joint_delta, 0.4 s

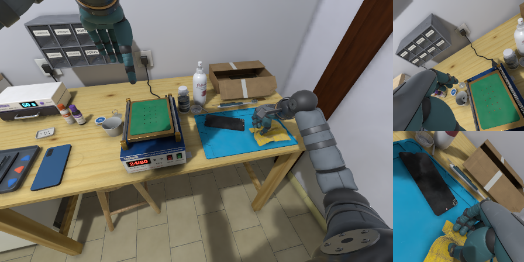R joints 15 47 17 97 42 -84 -1, 455 -439 775, 0 -5 -100, 99 -14 1, 21, tips 15 30 124, 21 66 125, 4 66 125, -12 66 122, -28 67 109. L joints 118 2 -80 58 -103 94 -125, 528 -42 1060, 0 0 -100, -100 0 0, 96, tips 15 12 123, 21 -106 124, 4 -106 125, -13 -107 122, -28 -104 102. Torso joints 580. Camera 129 -35 1224, 65 -28 -71, -40 -92 0

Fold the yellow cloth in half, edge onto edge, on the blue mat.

R495496500499497506499497t500501500i500498500m500497501r500495500l501496500
